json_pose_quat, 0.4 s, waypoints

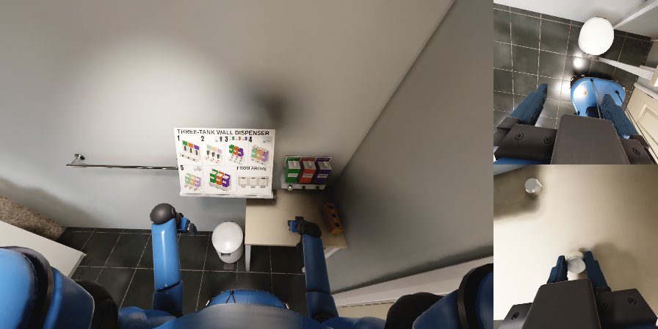R 492 -241 37, 52 8 -85, 4 -100 -7, 33. L 382 300 166, 10 0 -99, 0 -100 0, 94. Base. Camera 110 3 926, 68 2 -74, 3 -100 0
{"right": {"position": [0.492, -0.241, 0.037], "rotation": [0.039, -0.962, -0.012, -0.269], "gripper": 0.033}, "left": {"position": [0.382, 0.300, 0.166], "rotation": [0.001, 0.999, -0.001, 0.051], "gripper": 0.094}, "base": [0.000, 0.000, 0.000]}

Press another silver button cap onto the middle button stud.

{"right": {"position": [0.532, -0.262, 0.057], "rotation": [0.082, -0.874, -0.020, -0.478], "gripper": 0.000}}
